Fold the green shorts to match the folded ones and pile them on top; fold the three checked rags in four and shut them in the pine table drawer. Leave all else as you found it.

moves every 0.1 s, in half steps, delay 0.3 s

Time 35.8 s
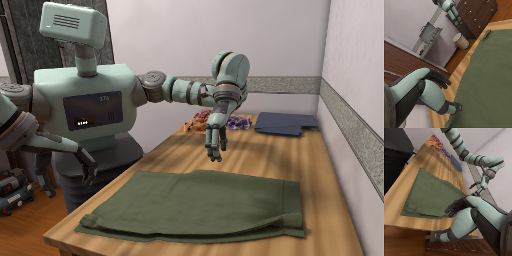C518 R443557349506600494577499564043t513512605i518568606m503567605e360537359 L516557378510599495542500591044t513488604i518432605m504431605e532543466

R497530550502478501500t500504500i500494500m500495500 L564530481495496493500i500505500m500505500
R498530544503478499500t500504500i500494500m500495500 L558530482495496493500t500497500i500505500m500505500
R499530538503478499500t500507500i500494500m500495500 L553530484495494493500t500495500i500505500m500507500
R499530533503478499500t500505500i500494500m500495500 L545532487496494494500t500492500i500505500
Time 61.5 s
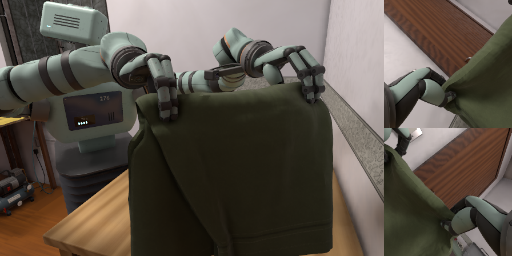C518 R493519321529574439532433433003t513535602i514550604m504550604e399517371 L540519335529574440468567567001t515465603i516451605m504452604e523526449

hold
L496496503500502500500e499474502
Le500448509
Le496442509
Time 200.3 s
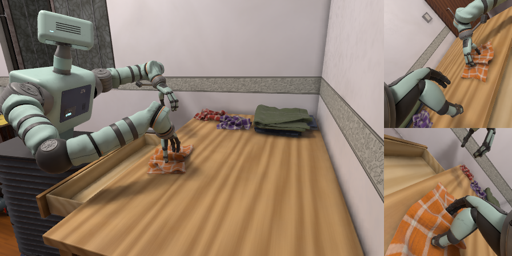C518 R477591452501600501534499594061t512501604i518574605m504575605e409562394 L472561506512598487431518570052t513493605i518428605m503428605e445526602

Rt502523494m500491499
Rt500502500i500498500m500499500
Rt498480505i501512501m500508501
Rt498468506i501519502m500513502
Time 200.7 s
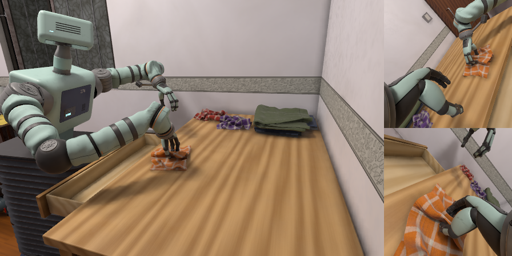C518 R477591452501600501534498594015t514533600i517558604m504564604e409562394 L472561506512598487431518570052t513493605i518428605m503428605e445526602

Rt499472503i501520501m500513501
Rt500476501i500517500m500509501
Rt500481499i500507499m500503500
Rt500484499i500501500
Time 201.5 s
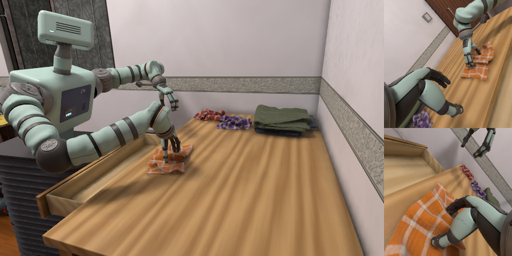C518 R477591452501600501534498594066t512498604i518578605m504577605e409562394 L472561506512598487431518570052t513493605i518428605m503428605e445526602

Rt502533498i500483499m500490499
R498504499t502532497i500484499m500490499
Rt502522497i500491498
Rt501504500i500501501m500500501
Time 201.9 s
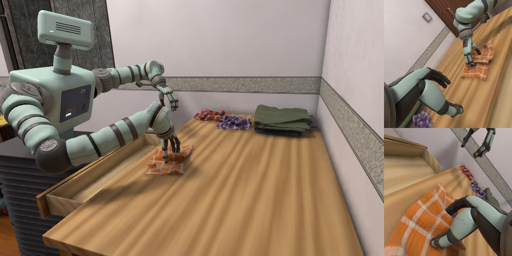C518 R477591452501600501534498594057t512502605i518570606m504574605e409562394 L472561506512598487431518570052t513493605i518428605m503428605e445526602

Rt499484502i500513501m500508501
Rt499474502i500519501m500512501
Rt499473501i500519500m500512500
Rt499475499i500515499m500508500
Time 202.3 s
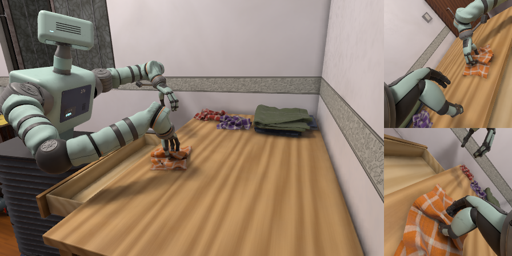C518 R477591452501600502534498594024t514526603i518559604m504566604e409562394 L472561506512598487431518570052t513493605i518428605m503428605e445526602

Rt500480498i500505500m500503500
Rt500486498i500500501
Rt501489498i500500501m499502500
Ri500501500m499503501
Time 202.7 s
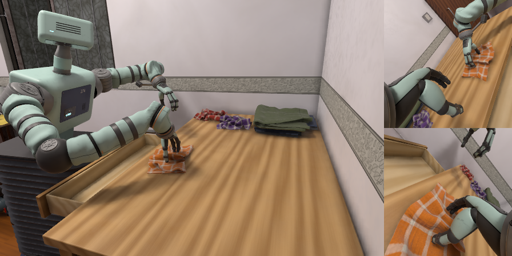C518 R477591452501600501534499594067t512501604i518581605m504579605e409562394 L472561506512598487431518570052t513493605i518428605m503428605e445526603

Rt501495499i500503500m499505501
Ri500504500m499507501
Rt500502501i500504500m500507501
Rt499506502i500503499m500506500
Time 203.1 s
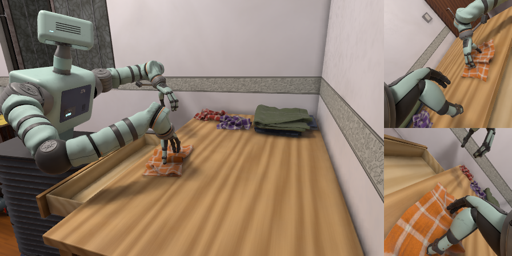C518 R477591452501600502534498594081t513488602i518582606m504580605e409562394 L472561506512598487431518570052t513493605i518428605m503428605e445526602

Rt499505502i500503499m500507500
Ri500502499m500507499
Rm500506500
Rt500503501
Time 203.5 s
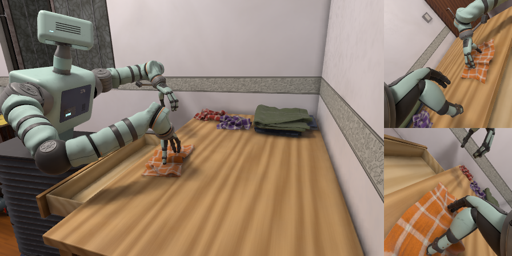C518 R477591452502600502534497594081t513489603i518586605m503586605e408562394 L472561506512598487431518570052t513493605i518428605m503428605e445526602

Rt500505502i500499501m500498501
Rt500511503i500495502m500494501
Rt500517504i500491502m500491501
hold
Rt500510502i500496501
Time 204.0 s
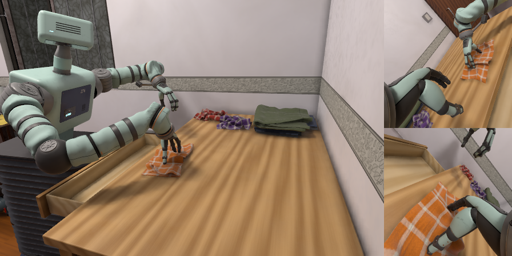C518 R477591452501600502535498594081t513490603i518586605m503592605e409562394 L472561506512598487431518570052t513493605i518428605m503428605e445526602

Rt501503501i500501500m500499500
Rt501500500i500503499
Rt501498500i500504499
Rt501497499m500501499
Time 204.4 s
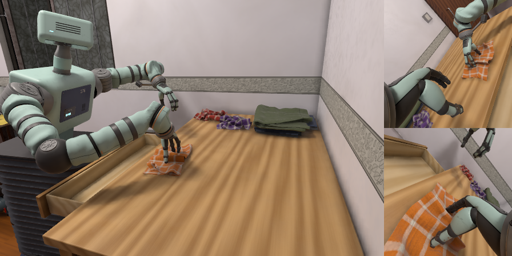C518 R477591452501600501535498594069t512499606i517577608m503584606e409562394 L472561506512598487431518570052t513493605i518428605m503428605e445526602

R498504499t501496499i500505498
R498498499
R498490499m500501500
R498478499
R497468501
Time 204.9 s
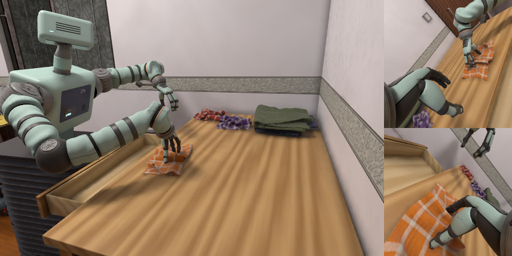C518 R477591452501600501534498594073t512496605i517579607m503584605e409562394 L472561506512598487431518570052t513493605i518428605m503428605e445526602

R496470500t500496499i501509498m500503500
R497476501t499500500i501506498m500499500
R499484502t500503501
R498490499t500512502i500497500m500495500
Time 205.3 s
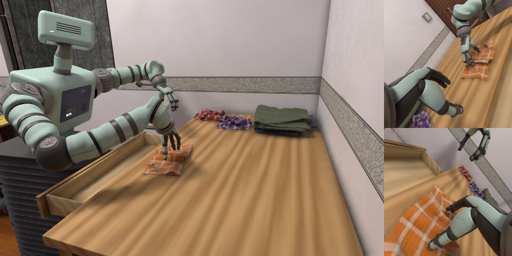C518 R477586452501600501535498594075t513495605i517579607m503585605e409560394 L472561506512598487431518570052t513493605i518428605m503428605e445526603

Rt500504500i500500499
R497494501t500504499i500499499m500493500
R497494501t500504498i500497498
Rt500501499m500495500
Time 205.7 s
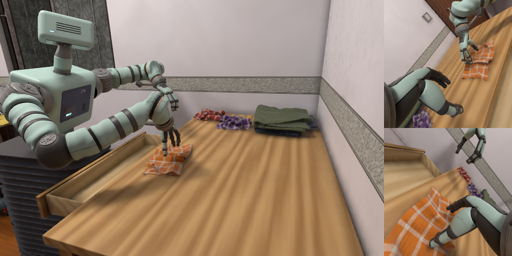C518 R477584452501600501535498594070t513499606i518580607m503583605e410558393 L472561506512598487431518570052t513493605i518428605m503428605e445526603

R498496499t500504500m500495500
Rt500505500i500495499m500495500
Ri500496500m500495500
R497496501t500503500i500498500m500499500
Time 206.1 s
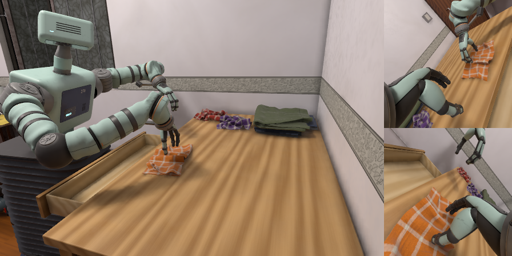C518 R477583452501600501535498594061t513503604i518575606m504577605e410558393 L472561506512598487431518570052t513493605i518428605m503428605e445526603

Rt500511500i500493500m500496500
Rt500501500i500499500m500498500
Rt500507500i500495500m500497500
Rt500498500i500500499m500498500
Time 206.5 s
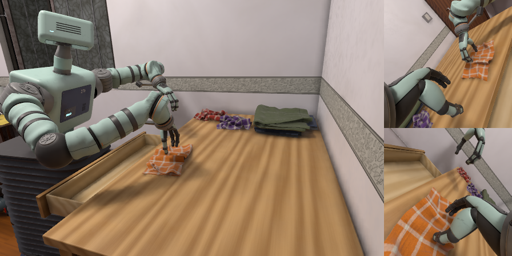C518 R477583452501600501535498594052t513507604i518572606m504572605e410557393 L472561506512598487431518570052t513493605i518428605m503428605e445526603

Ri500500499
Ri500501500
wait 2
R499498493m500499500 L502506483502502501500t500498500i500502500m500501500
R500498487t500501500i500498500m500498500 L506514465504502502500t500492500i500506500m500503500
R502498479t500505500i500497500 L508522448504502504500t500499500i500501500m500501500
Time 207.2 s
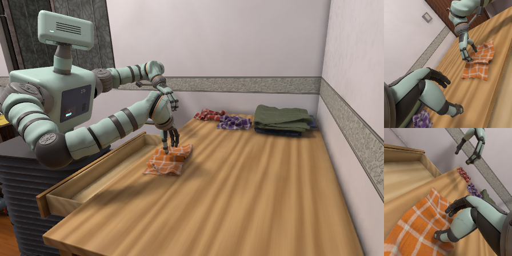C518 R477583452501600501535498594045t513511605i518568605m504569605e410557393 L472561506512598487431518570052t513493605i518428605m503428605e445526603

R500496473t500502500i500498500m500498500 L512528437506504505500t500490499i500507500m500504500
R500496473t500506500i500496500m500498500 L513532435506506505500t500499500i500502500m500502500
R499498475t500512498i500492499m500495499 L511532438506504505500t500496500i500505500m500505500
R498498477t500502500i500498500m500499500 L507532445506504505500m500505500
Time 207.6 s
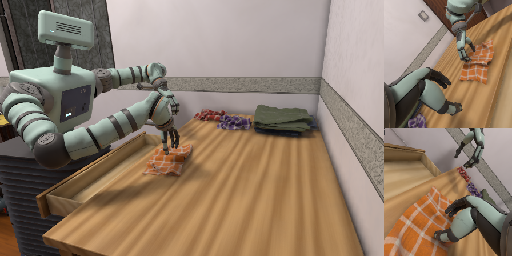C518 R478583450501600501535498594045t513511605i518568605m504568605e409557392 L474564501511599489431515571047t513490605i518431605m503429605e450529595

R499496479t500498500m500498500 L507530450504504504500t500496500i500505500
R499496484 L506530456504504504500t500496500m500505500
R498498486t500497500i500501500 L505532462504504504500t500496500i500504500m500504500
R496498487 L505532467505504503500t500497500i500503500m500504500
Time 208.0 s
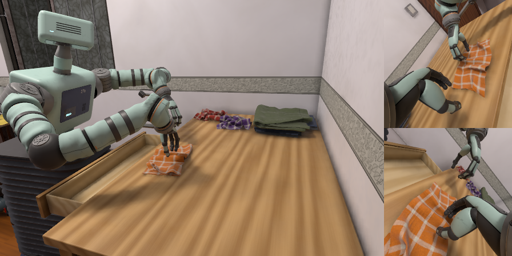C518 R478583443501600502535498594030t513520604i518561605m504564605e408557391 L477573486504600495434507575038t513486605i518436605m503434605e456533580

R495500488 L503530472504504502500t500493499i500504500m500501500
R496510489 L502530479502502501500t501484496i500510498m500505499
R497520492 L502532483t500498500i500501500m500501500
R497522496 L499528488t500504501i500498501
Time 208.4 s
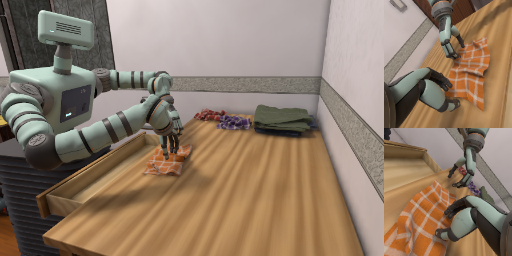C518 R478583439501600502535498594036t513515604i518563605m504564605e406556389 L478580477501600499436501577029t513482605i518440605m503439605e458537570

R498520499 L498522495i500495501m500499501
R497518501 L498516499
R496512503 L499512502
R498506504 L498508504
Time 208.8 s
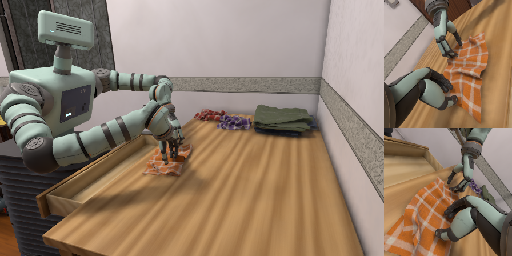C518 R478588437501600502535498594036t513515604i518563605m504564605e405558389 L479588472500600501437500577020t513475604i518444605m503441605e458542565

R499504502 L498504504
Rt500501500
hold
Lt499502500
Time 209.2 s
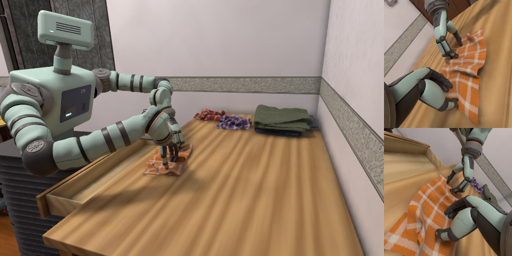C518 R478591437501600502535498594036t513515604i518564605m504564605e404560389 L479591472500600500437500577026t513480605i518442605m503441605e458544565

Lm500501500
Ri500499500
R496502498 L503502504t499502500
R495502497 L505502507i500499500
R494502495t501500501 L509502509
R494502495m499499500 L509502509
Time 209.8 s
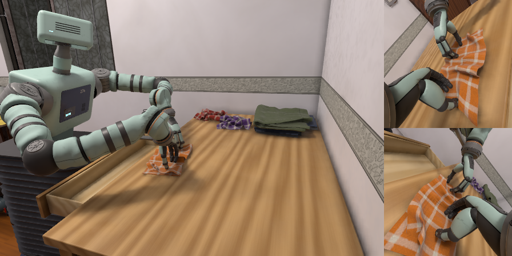C518 R478591437501600501535499594036t512515604i518564605m504564605e405560390 L479591472500600500437500577025t513479604i518442605m503441605e458544564

R494502495 L507502508
R492504494t502497501 L510502507m500499500
R492504494t502496501 L510502507
R492504494t502495501m501500500 L510502507
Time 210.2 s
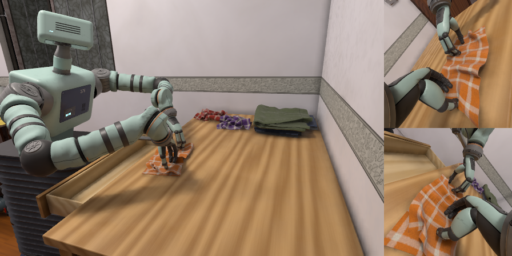C518 R477591436501600501534498594033t512518604i518563605m504563605e404560389 L481591473500600500437500577026t513480604i518441605m503442605e458544565

R495504493t502494501 L510500507t498501501
R495504493t502493500 L508500506
Rt502492500 L504502504
hold
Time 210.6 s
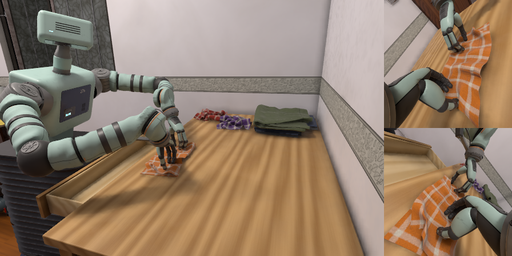C518 R475591435501600501534499594031t512519604i518563605m503563605e402560388 L483591474500600500437500577026t513480604i518441605m503441605e458544566

Rt502493501
Rm500501500
Ri500501500 Lt498501500
hold
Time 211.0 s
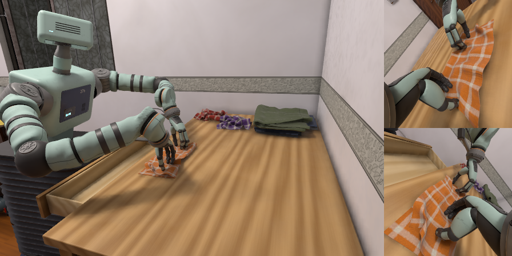C518 R475591434501600501534499594035t513516604i518563605m504563605e402560387 L484591475500600500437500577027t513480605i518441605m503441605e458544567

R498502499t501496500
R498496499 L499496502
R498488499t500496500 L499490502
R499474502t499499500 L498478504
R498464504t499509499i500495499m500498499 L496468504
R496466504t499502500i500499500m500499500 L496464504t501500499
R497474505t499501500i500501500m500501500 L496464504t501501499i500499500m500498500
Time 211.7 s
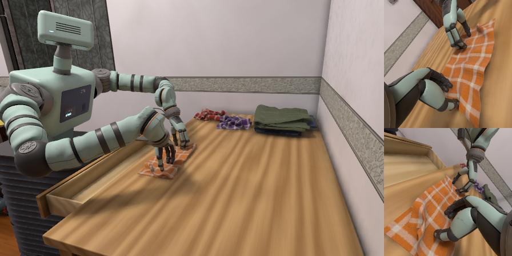C518 R475590434501600501535499594039t514512605i518564605m504564605e402560387 L484591475500600501436500577027t512481605i518441605m503441605e458544567

R501482507 L497464510496498498500t501501500
R501488507t500498500i500503500m500503500 L496466516495496497500t501502500i500498500m500497500
R500490513 L495464524496496496500i500498500
R500488518t500498500i500503500m500502500 L494460530497496496500t500502500i500497500m500498500
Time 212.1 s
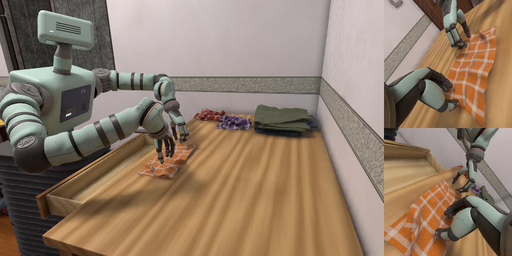C518 R475584434501600501535498594035t513515604i518562605m504563605e402556386 L483583476500600500437500577028t512481604i518441605m503441605e458540568

R501488521 L495460536496496498500t500502500m500498500
R500492522t500498500i500502500m500502500 L495460542495498497500t500502500i500498500m500498500
R501494525 L494460548496498496500t500503500i500498500m500498500
R502492528t500498500i500502500m500502500 L494458555497496496500
